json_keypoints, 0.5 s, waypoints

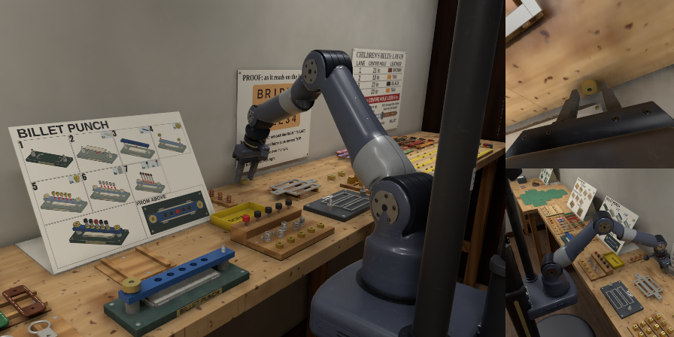R 686 -202 26, 34 -5 -94, 15 99 0, 42. Base. Camera -239 779 413, 65 -72 -26, -74 -68 3
{"arm": {"points": [645.4, -195.1, 139.1, 681.4, -232.2, 26.4, 690.8, -170.9, 26.3]}, "base": [0.0, 0.0, 0.000]}

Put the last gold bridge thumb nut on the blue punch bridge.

{"arm": {"points": [645.8, -195.2, 128.7, 684.8, -211.6, 15.9, 687.8, -191.8, 15.9]}, "base": [0.0, -0.1, 0.000]}
